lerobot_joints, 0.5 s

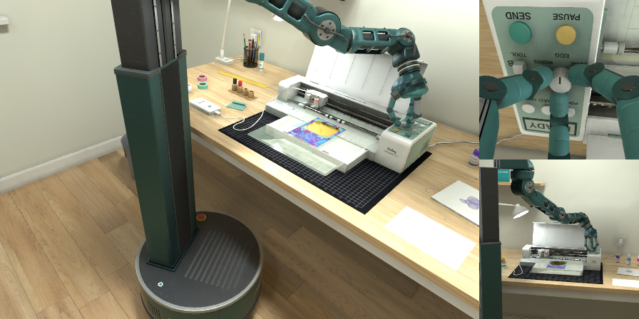R joints -29 53 34 -45 -80 -84, 638 204 138, 16 0 -99, -51 86 -8, 17, tips 0 -16 153, 16 9 154, -14 8 154. Torso joints 702. Base. Camera 426 -870 626, -24 79 -56, 95 31 3
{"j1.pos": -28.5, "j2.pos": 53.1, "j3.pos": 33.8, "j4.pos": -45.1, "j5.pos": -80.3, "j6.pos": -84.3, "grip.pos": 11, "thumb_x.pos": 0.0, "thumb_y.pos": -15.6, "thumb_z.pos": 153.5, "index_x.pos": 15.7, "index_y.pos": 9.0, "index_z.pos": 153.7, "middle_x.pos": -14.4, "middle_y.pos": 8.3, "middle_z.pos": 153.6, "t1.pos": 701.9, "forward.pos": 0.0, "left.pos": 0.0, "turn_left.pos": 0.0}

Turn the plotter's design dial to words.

{"j1.pos": -26.2, "j2.pos": 42.8, "j3.pos": 54.9, "j4.pos": -36.9, "j5.pos": -71.4, "j6.pos": -111.7, "grip.pos": 0, "thumb_x.pos": 0.0, "thumb_y.pos": -3.2, "thumb_z.pos": 146.2, "index_x.pos": 0.1, "index_y.pos": 0.7, "index_z.pos": 144.7, "middle_x.pos": 1.8, "middle_y.pos": -1.1, "middle_z.pos": 143.8, "t1.pos": 701.8, "forward.pos": 0.0, "left.pos": 0.0, "turn_left.pos": 0.0}
